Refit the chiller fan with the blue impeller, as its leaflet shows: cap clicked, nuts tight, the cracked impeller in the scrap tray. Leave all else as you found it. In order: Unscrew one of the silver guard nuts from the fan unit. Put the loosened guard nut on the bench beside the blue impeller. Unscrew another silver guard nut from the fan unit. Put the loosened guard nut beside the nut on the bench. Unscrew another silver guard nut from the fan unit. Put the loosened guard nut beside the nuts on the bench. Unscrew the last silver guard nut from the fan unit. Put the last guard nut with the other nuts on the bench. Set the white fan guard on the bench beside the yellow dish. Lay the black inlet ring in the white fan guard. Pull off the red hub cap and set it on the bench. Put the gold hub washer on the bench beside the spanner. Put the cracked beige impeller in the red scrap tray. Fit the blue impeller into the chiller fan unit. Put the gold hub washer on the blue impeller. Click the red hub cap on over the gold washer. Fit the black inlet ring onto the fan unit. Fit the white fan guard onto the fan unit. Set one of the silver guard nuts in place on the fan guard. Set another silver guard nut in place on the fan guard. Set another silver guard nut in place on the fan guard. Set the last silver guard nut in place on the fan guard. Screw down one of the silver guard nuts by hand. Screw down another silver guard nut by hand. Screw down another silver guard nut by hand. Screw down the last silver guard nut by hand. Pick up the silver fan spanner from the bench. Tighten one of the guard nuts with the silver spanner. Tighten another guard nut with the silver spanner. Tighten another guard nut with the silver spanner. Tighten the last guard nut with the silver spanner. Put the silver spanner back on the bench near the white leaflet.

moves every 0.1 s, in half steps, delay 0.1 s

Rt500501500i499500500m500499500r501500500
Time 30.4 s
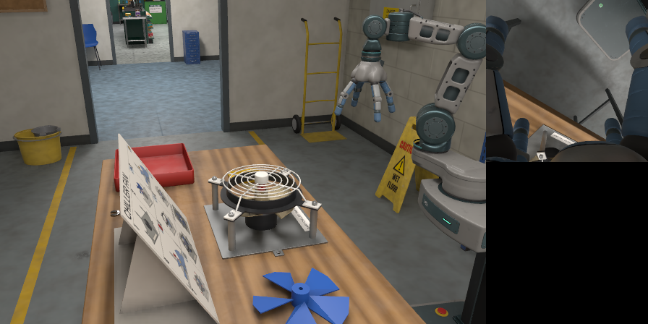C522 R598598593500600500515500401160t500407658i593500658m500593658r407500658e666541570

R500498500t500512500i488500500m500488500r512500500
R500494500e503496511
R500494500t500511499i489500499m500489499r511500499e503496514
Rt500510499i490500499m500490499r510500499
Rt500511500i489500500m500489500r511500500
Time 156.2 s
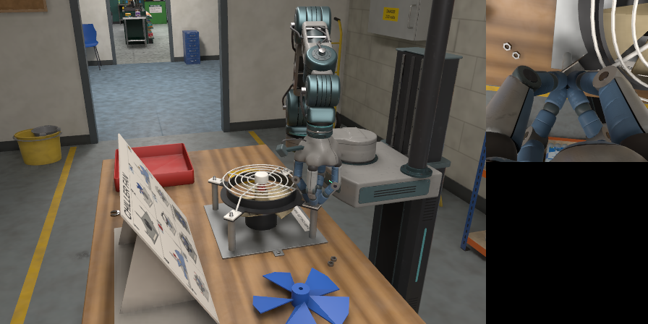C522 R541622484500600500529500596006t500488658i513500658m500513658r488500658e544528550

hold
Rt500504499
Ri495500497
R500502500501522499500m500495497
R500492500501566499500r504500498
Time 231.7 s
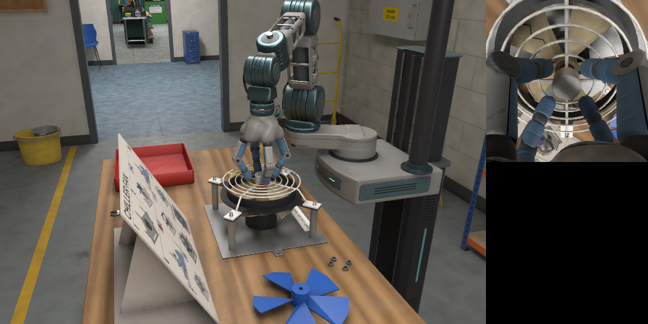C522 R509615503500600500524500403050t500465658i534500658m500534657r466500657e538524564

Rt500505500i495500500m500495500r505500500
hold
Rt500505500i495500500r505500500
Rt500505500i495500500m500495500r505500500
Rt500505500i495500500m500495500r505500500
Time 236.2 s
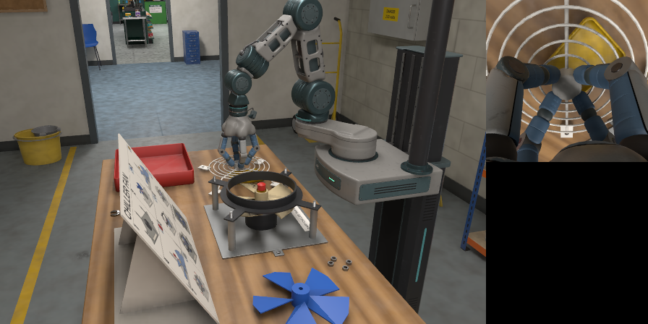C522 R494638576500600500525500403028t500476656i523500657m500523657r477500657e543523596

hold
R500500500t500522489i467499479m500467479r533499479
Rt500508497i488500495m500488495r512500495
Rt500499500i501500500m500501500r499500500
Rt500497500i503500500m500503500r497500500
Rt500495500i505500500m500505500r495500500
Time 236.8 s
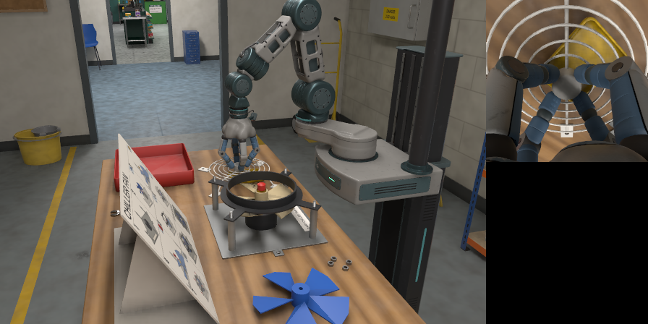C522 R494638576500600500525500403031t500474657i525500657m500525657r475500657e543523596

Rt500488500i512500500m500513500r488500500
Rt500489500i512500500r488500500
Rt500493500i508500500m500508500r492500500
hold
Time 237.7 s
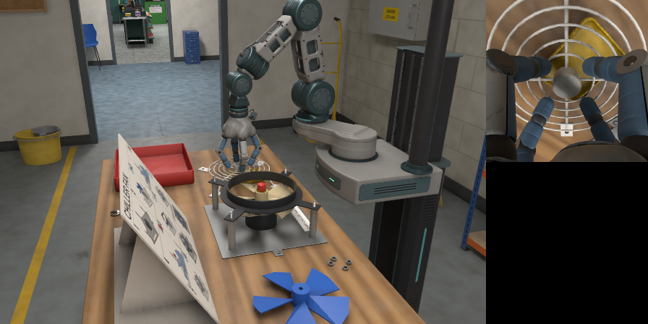C522 R494635576500600500525500403056t500462657i537500657m500537657r463500657e547522597

R512428435
R518436407
R523448393
R523460384
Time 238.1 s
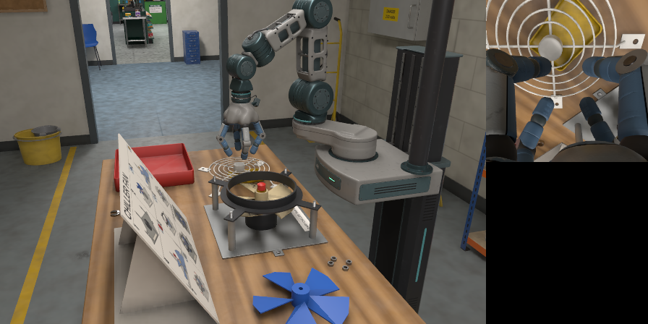C522 R497622564499600500525500403056t500462657i538500657m500537657r463500657e551522597

R523468381
R525472380
R525476380
R525480380
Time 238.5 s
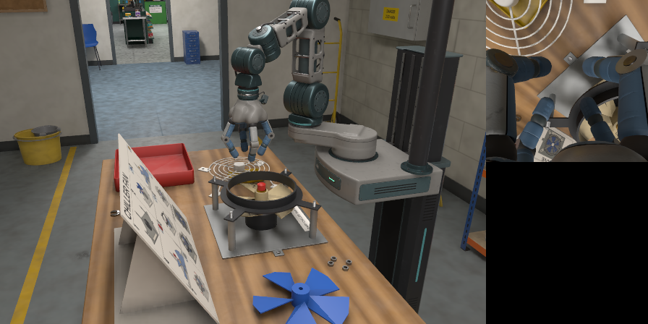C522 R502613536500600500524500403056t500462657i538500657m500537657r463500657e546522585

R523484381
R521490393
R518494407
R516498428e482510453
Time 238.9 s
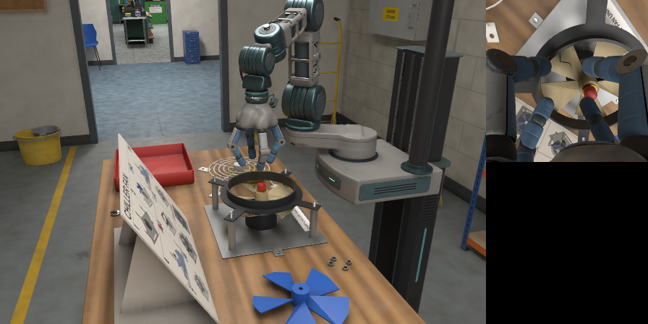C522 R507611512500600501525501403056t500462657i538500657m500537657r463500657e541522570

R512504449
R506504475
hold
hold
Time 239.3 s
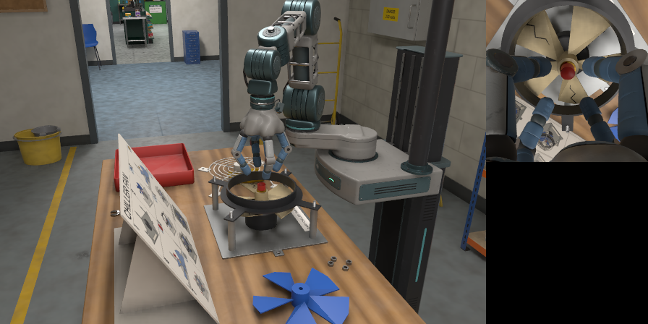C522 R509611503500600500524500403056t500462657i538500657m500537657r463500657e539524565

hold
R500500500
Rt500496501i504500501m500505501r496500501
Rt500474504i526500504m500526504r474500504
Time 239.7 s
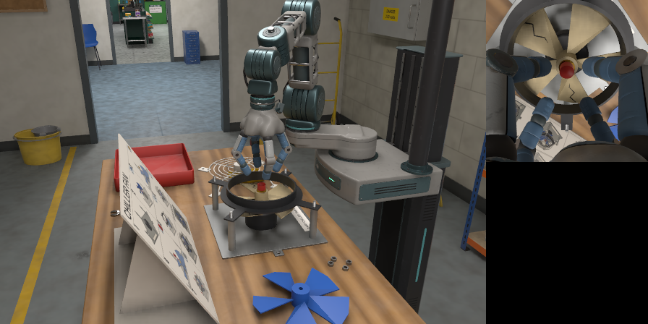C522 R509611503500600500525500403056t500462657i538500657m500537657r462500657e539524565

Rt500445498i555500498m500555498r445500498
Rt500432487i573500484m500573484r427500484
Rt500442478i561500479m500561479r439500479
Rt500466482i538500481m500538481r462500481
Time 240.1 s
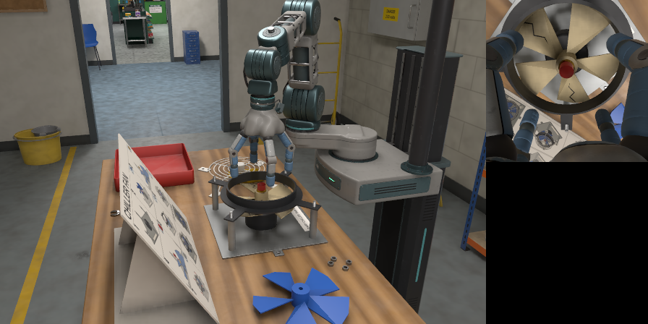C522 R509611503500600500525500403153t500412657i584500658m500584658r416500658e539524565

hold
Rt500496497
hold
R500510500t500506504i495500503m500495503r505500503
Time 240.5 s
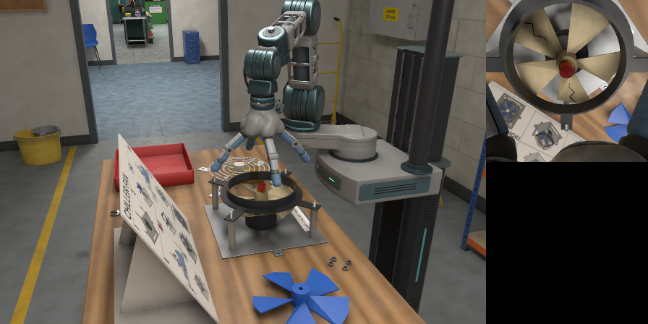C522 R509611503500600500525500403160t500378639i621500640m500621640r379500640e539524565

R499528501t500506504
R499542501t500506504m500495503r505500503
R500550500t500505503i495500503m500495503r505500503
R501548501t500499500i499500500m500499500r501500500
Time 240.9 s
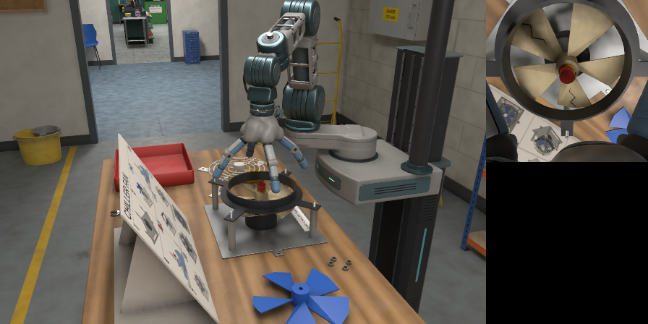C522 R509616503500600500525500403160t500384643i616500643m500616643r384500643e538524564

R500538500t500505503i490500506m500490506r510500506
R500524500t500502501i497500502m500497502r503500502
Rt500507504i489500507m500489507r511500507
Rt500500499i501500499m500502499r498500499
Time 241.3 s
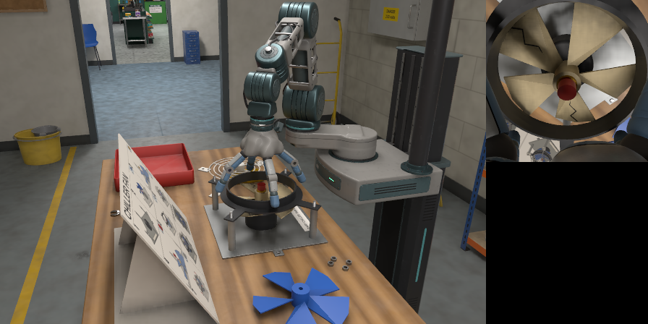C522 R509624503500600500525500403160t500389646i610500647m500610647r390500647e536525561

Rt500499499
hold
Rt500504504i497500503m500495504r505500504
Rt500505504i496500503m500494504r506500504
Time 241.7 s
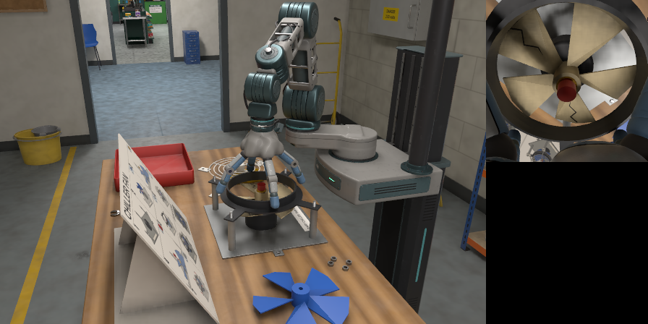C522 R509625503500600500525500403160t500389646i610500646m500611646r389500646e537525561

Rt500505504i496500503m500494504r507500504
Rt500507504i495500504m500494504r506500504
Rt500506504
Rt500505503i495500503m500495503
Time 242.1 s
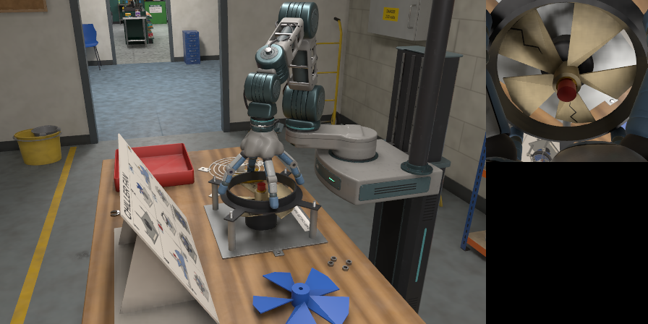C522 R509625503500600500525500403160t500395650i606500650m500605651r396500651e537525561

Rt500499500i494500504m500499500r499500499
Rt500499499i493500504m500500499
Rt500506503i491500504m500491504r510500505
Rt500513506i482500507m500481508r520500509
Rt500518507i473500508m500473510r528500510
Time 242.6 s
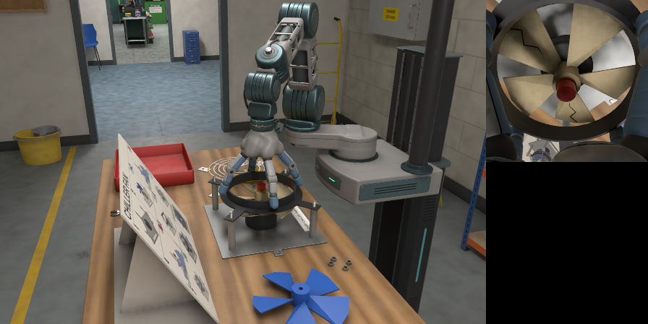C522 R509624503500600500525500403160t500398653i601500653m500601653r398500652e537525561

hold
Ri474500508
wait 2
R499494501
R499484501
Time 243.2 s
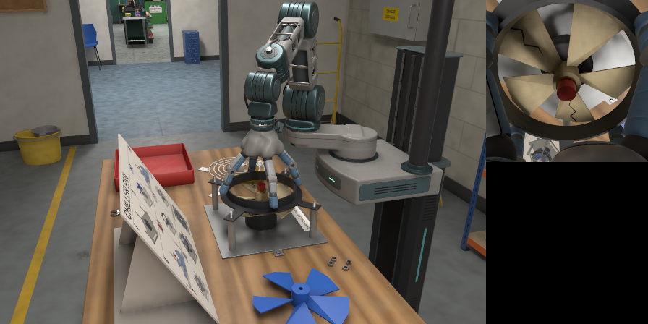C522 R509624503500600500525500403160t500399653i600500653m500600653r398500653e537525561

R500476500
R500476500
R500476500
R500474500i473500509
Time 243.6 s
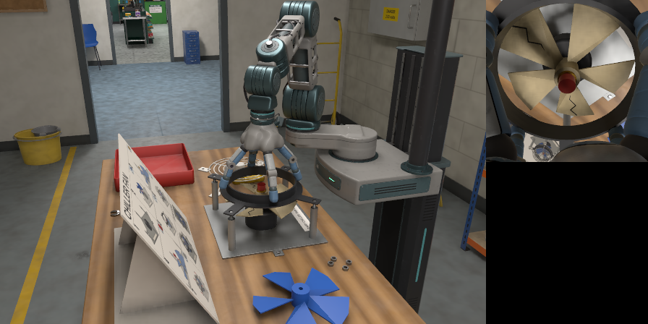C522 R509619503500600500525500403160t500399653i600500653m500600653r398500653e538525563

R499470504
R497466514
R491458540
R485452568
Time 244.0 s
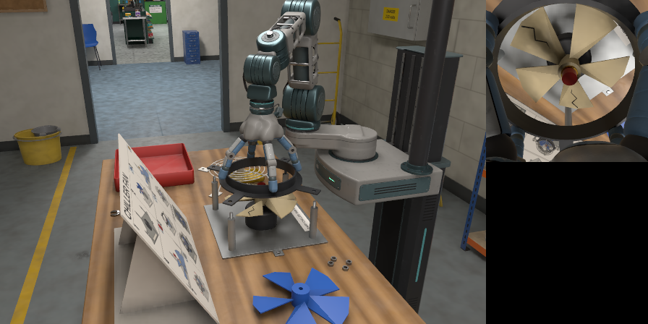C522 R508612507500600500525500403160t500399653i600500654m500600653r398500653e539523568

R480458599
R477470619
R475486629
R476498630
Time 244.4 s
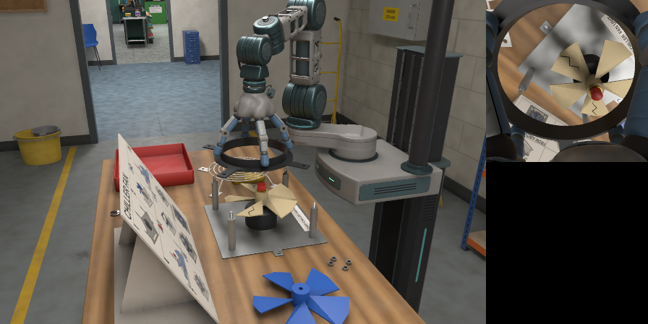C522 R504605531500600499525499403160t500399653i600500654m500600653r398500653e546522586

R476510630
R475522629
R475536623
R477550616
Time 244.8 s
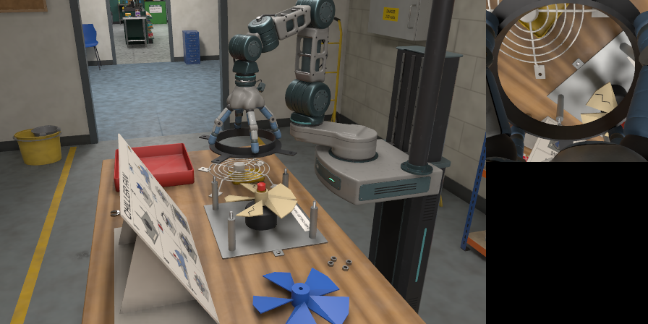C522 R499609555500600499525499403160t500399653i600500654m500600653r398500653e553522596

R479572602
R484588583i472501509m500476508r525501509
R490590552
R496582524
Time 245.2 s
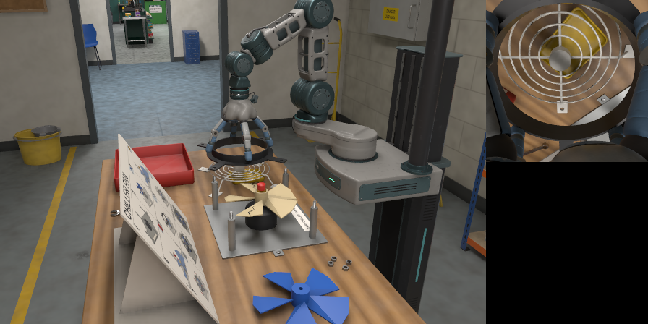C522 R495627576501600499525499403160t500399653i600500654m500600653r398500653e550522599

R499564507
R499544501
R499522499
hold
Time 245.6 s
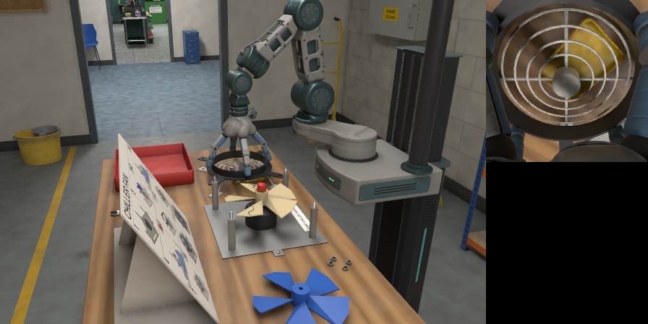C522 R495637577500600500525500403160t500399653i600500654m500600653r398500652e544523596

R501502499
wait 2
R500500500
hold
Ri471501509r525501509
hold
Rt500509504i483500507m500486506r514500506
Rt500502501i497500501m500498501r502500501
Rt500498499i502500499m500502499r498500499
Rt500496497i504500497m500504497r496500497
Rt500492494i509500493m500508494r492500494
Rt500491493i510500492m500509493r492500493
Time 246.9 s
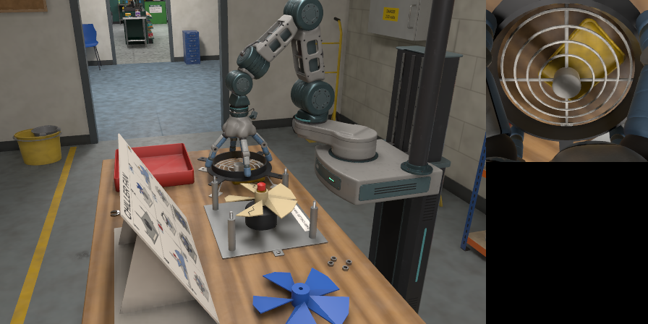C522 R495637577500600500525500403160t500396651i603500652m500604651r395500650e544523596

Rt500494496i507500495m500506496r495500496
Rm500503498
R500496500
R500488500
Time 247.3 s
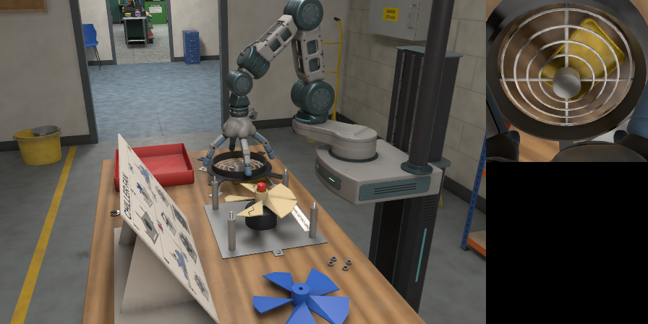C522 R495637577500600500525500403160t500389646i611500646m500611646r389500645e544523596

R501478499
R501468499
R499468499
hold
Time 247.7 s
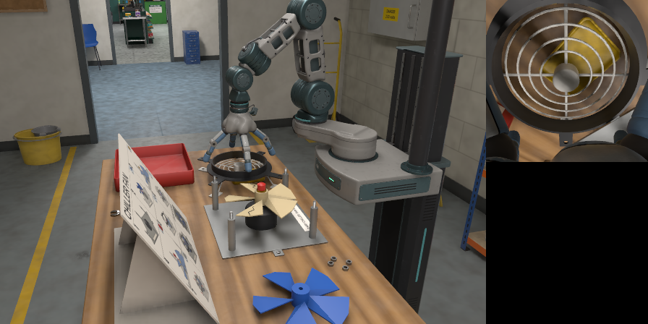C522 R495631577500600500525500403160t500389646i611500646m500611646r389500645e548522598

R500496500
hold
hold
R500492500t500504503i497500503m500497503r504500503
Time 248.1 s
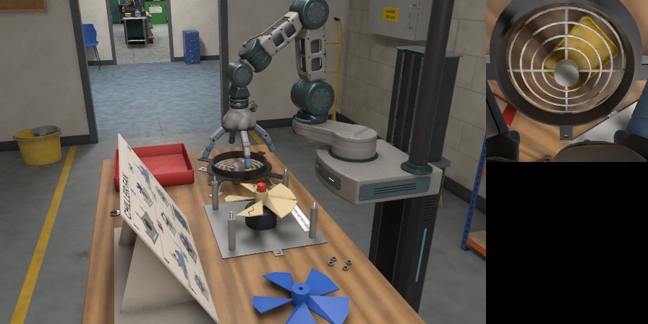C522 R495630577500600500525500403160t500389646i611500646m500611646r389500645e549522598

R500482500t500512508i488500508m500488508r512500508
R501474493t500512508i488500508m500488508r512500508
R503470486t500511507i488500508m500487508r511500507
R504468476t500510505i490500506m500489506r510500506
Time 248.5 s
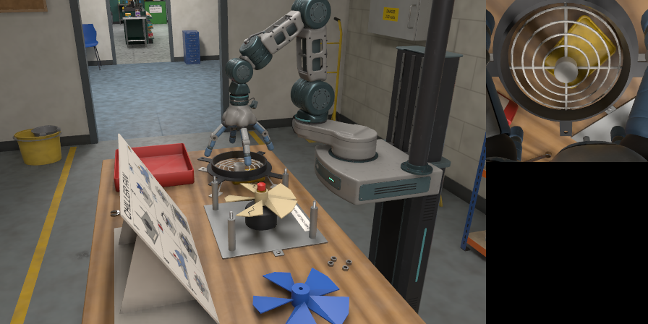C522 R495626576500600500525500403160t500400653i601500653m500601653r399500652e552522599

R506468466t500510503i490500504m500490504r509500504
R507472456t500509502i488500502m500490502r509500503
R509476452t500514501i489500501m500487501r513500501
R510478448t500513500i488500500m500488500r513500500
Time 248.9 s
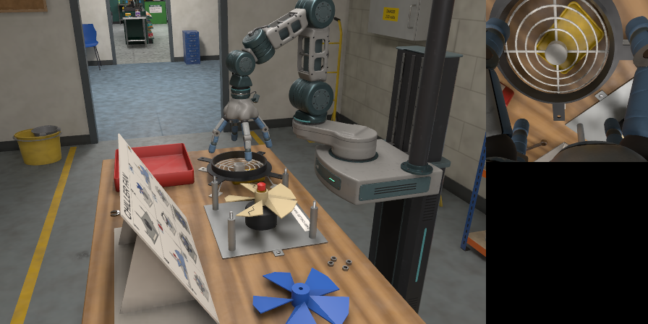C522 R496620568500600500525500403158t500412657i589500658m500589658r409500657e553522598

R510480445t500512500i488500500m500489500r512500500
R512484444t500511500i489500500m500489500r512500500
R510488442t500512500i489500500m500489500r512500500
R512488444t500512500i489500500m500489500r512500500
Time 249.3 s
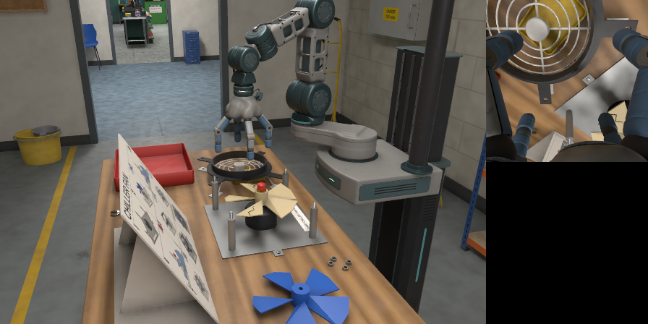C522 R499616556500600500524500403128t500428658i575500658m500575658r425500658e552522595

R512490444t500511500i489500500m500489500r512500500
R510490442t500512500i489500500m500489500r512500500
R510492442t500512500i489500500m500489500r512500500
R510494442t500512500i488500500m500489500r512500500
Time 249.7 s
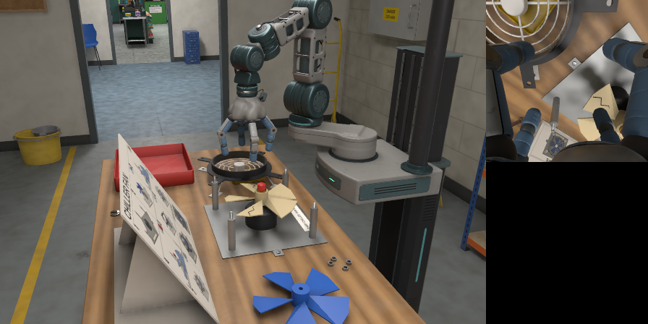C522 R501613544500600500525500403100t500443658i562500658m500562658r439500658e549522590

R513494442t500512500i488500500m500489500r512500500
R513494442t500512500i488500500m500488500r512500500
R510496442t500512500i488500500m500488500r512500500
R510498442t500513500i488500500m500487500r512500500
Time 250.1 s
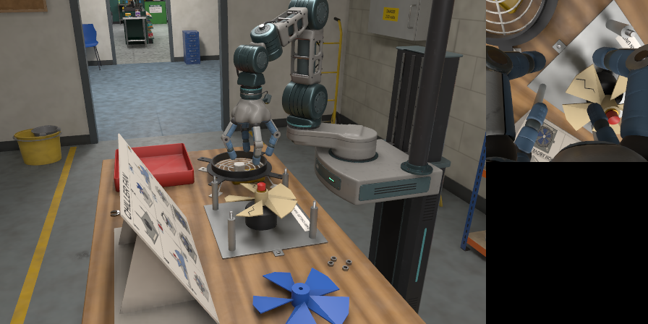C522 R504612531500600500525500403072t500458658i549500658m500549658r452500658e545522583

R510498442t500513500i487500500m500487500r513500500
R512500444t500506500i487500500m500487500r513500500
R510500445t500506500i487500500m500487500r512500500
R510500448t500505499i493500498m500493498r506500498
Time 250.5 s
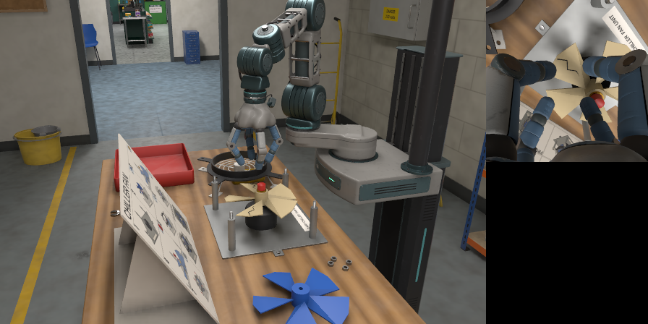C522 R506612519500600500525500403045t500470658i534500658m500534658r467500658e542522575

R510502453t500516494i481500492m500480491r518500492
R509504458t500504499i494500498m500494498r506500498
R507504462t500507497i486500495m500486495r514500495
R506506466t500492503i506500504m500507504r494500504
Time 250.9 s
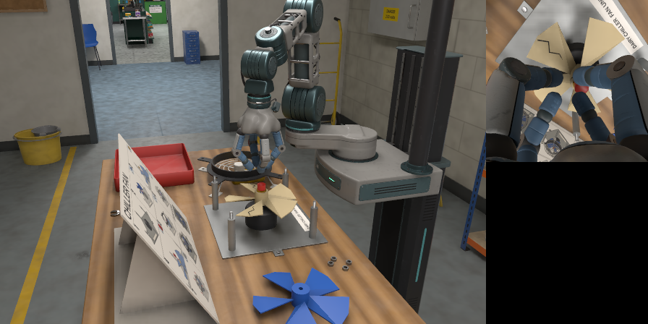C522 R508613509500600500525500403021t500481655i521500654m500520654r480500654e540523568

R506506472500500500500
R504508479
R503510486m500504502
hold
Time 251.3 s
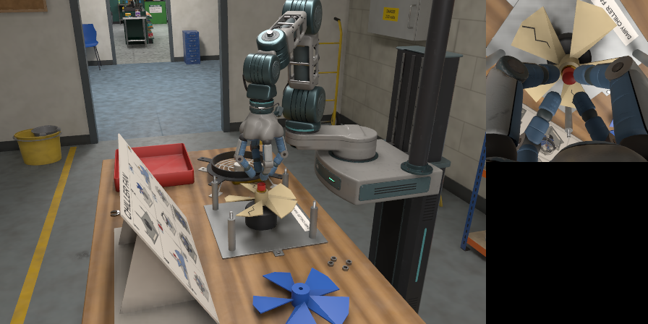C522 R509614504500600500525500403032t500474657i525500657m500525657r475500657e539523564

R501502499
R500500500
hold
hold
R500514500
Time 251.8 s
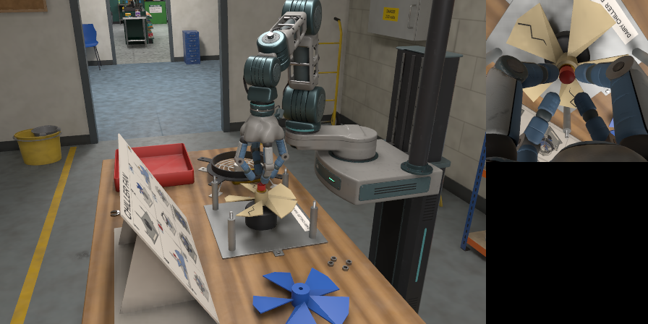C522 R509615503500600500525500403034t500474657i526500657m500527658r474500657e539523563

R500530500
R500532500
R500526500
R500514500
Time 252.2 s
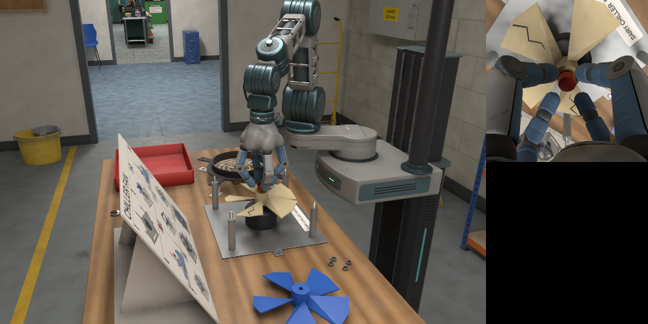C522 R509621503500600500525500403034t500474657i526500657m500527658r474500657e538524561

R500504500
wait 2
Rt500504500i495500500m500495500r504500500
hold
Rt500505500i495500500m500495500r505500500
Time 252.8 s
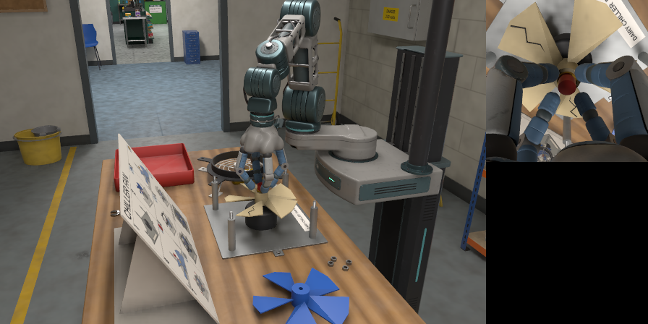C522 R509621503500600500525500403030t500475657i524500657m500525658r475500657e538524561

Rt500505500i495500500m500495500r505500500
Rt500505500i495500500m500495500r505500500
Rt500505500i495500500m500495500r505500500
Rt500499500i499500500m500497500r502500500
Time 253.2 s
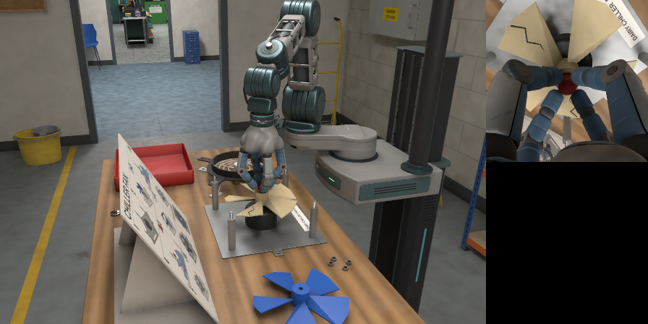C522 R509621503500600500525500403020t500481658i519500658m500520658r480500658e538524561

Rt500511494i483500491m500483491r516500491
Rt500522487i467500478m500467478r532500479
Rt500530480i457500465m500458465r542500466
Rt500528481i458500467m500459467r540500468
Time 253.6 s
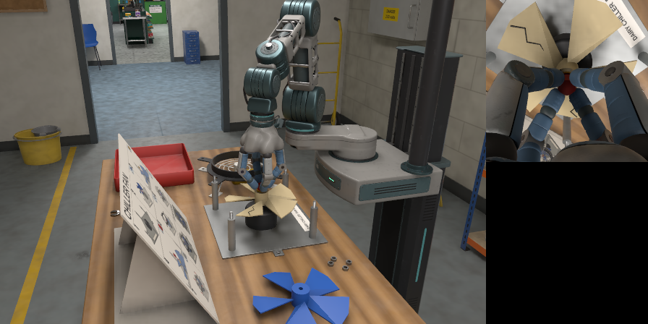C522 R509622503500600500525500403015t500483656i517500657m500517657r483500656e538524561

Ri459500467
hold
Rt500527482
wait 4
R500496500
hold
hold
R500492500
R500486500
R501484501
R501488501
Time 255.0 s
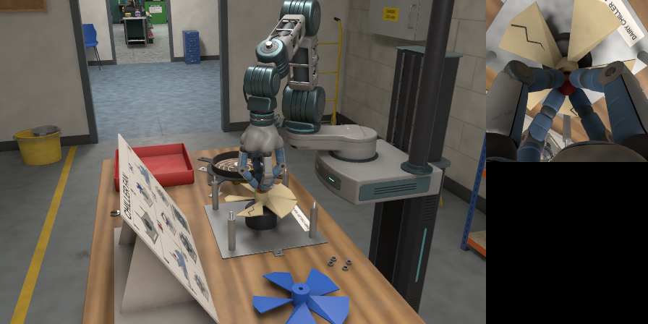C522 R509620503500600500525500403015t500483656i517500657m500517657r483500656e538524561

R500490500t500523486i465500474m500465474r534500475
R500490500t500519490i469500480m500470480r529499481
R499488501
R499488501t500519489
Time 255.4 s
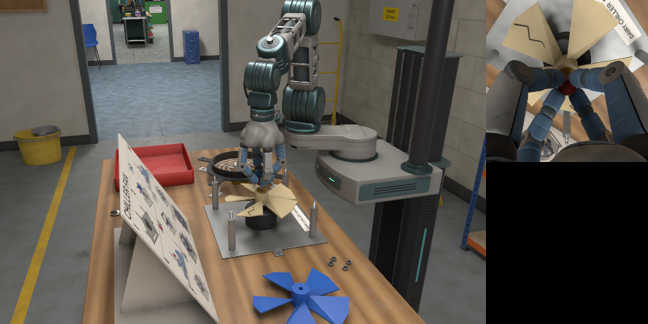C522 R509617503500600500525500403015t500483656i517500657m500517657r483500656e539523562

R500488500
R501488499
R500486500
R499484499
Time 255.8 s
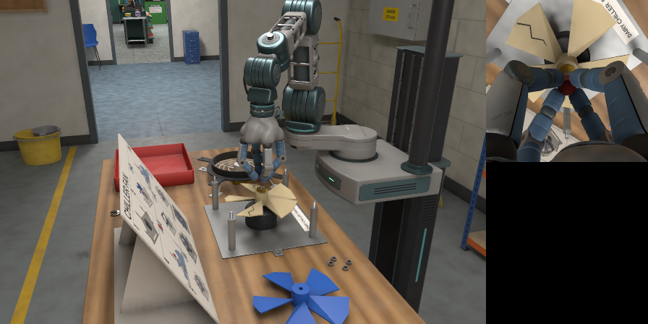C522 R509615503500600500525500403015t500482656i517500657m500517657r483500656e539523563

R496476490
R495468477
R486464446
R478470415
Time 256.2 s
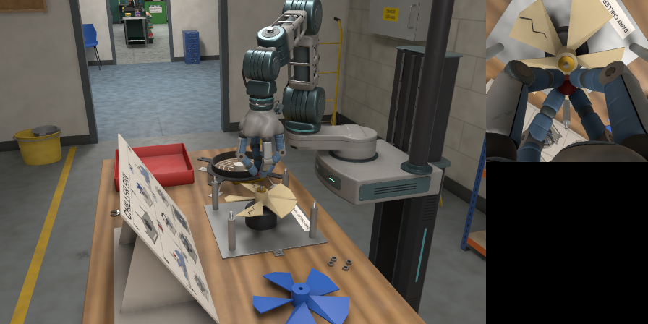C522 R508609499500600500525500403015t500482656i517500657m500517657r483500656e538524560

R471490388t500522487i465499475m500466475r533499477
R467510375t500525484i462499471m500462471r536499473
R467532375t500527482i459499467m500459467r540499469e463548382
R468550380i459499467r540499469
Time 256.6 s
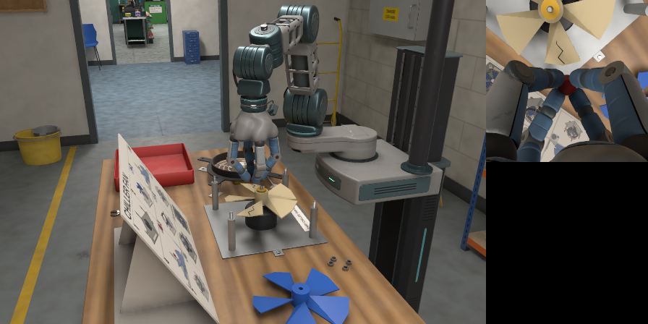C522 R502608476501600501525501403015t500483656i517500657m500517657r483500656e531531536

R470570392i459499467r539499469
R474586399i459499467r539499469
R479602419
R483610440
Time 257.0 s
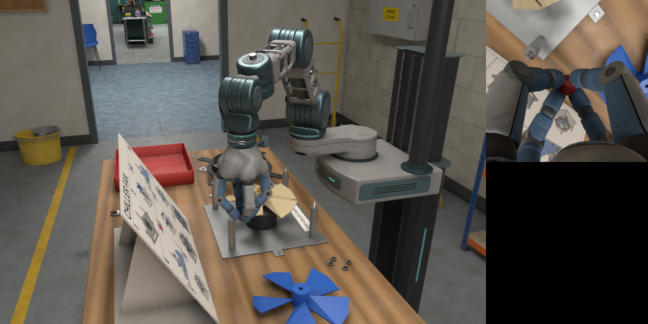C522 R496623453501600501525501403015t500483656i517500657m500517657r483500656e526545514

R490604465
R494590483
R497566494
R499544499
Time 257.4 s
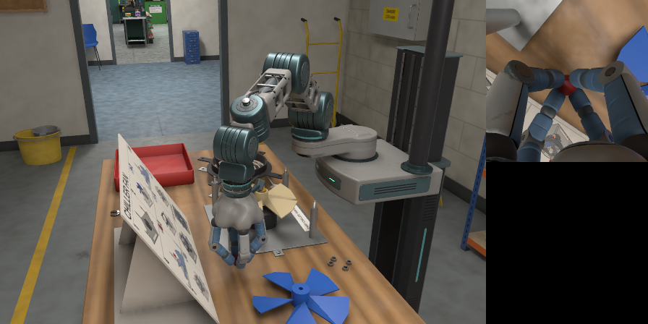C522 R494642447501600501525501403015t500483656i517500657m500517657r483500656e524552507

R501522501
hold
hold
hold
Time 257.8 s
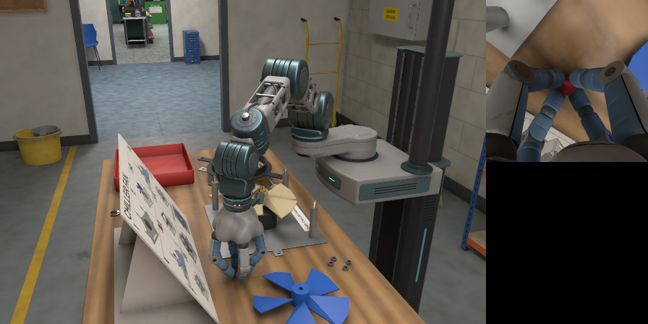C522 R494648447500600500525500403015t500483656i517500657m500517657r483500656e523555506

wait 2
Rt500526483i459499467m501459467r539499469
R500502500i459499467m501459467r539499469
Ri459499467m501459467r539499469
Ri459499467m501459467r539499469
